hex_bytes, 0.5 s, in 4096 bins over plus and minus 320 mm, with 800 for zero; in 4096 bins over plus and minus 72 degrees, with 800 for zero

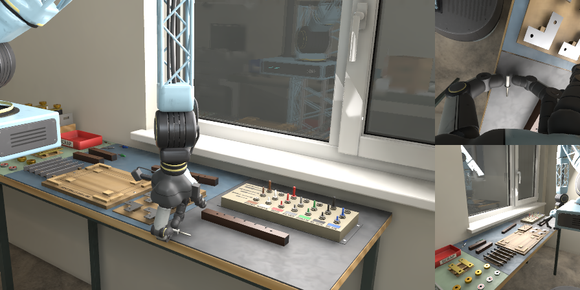R -100 504 997, -5 97 22, 35 -18 92, 13, tips 0 -18 156, 30 125 157, 0 18 161, -30 123 159. Camera 509, 1 27 96, 100 -2 0

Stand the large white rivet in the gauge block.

801800801800800800FFF80081E7FF8008008008007D47FE800800800
